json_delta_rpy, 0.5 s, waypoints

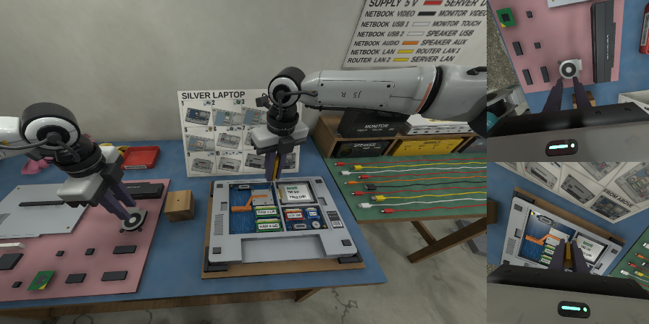R 495 -87 934, 0 -1 -100, 33 -94 0, 17. L 394 306 913, 0 0 -100, 100 5 0, 26. Base. Head 0 45. Camera 151 0 1332, 71 0 -71, 0 -100 0

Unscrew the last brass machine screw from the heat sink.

{"right": {"position": {"x": 0.4, "y": 0.1, "z": 0.2}, "rotation": {"roll": 0.0, "pitch": -0.1, "yaw": -65.5}, "grip": 0.00}, "left": {"position": {"x": 0.0, "y": 0.0, "z": -0.5}}}
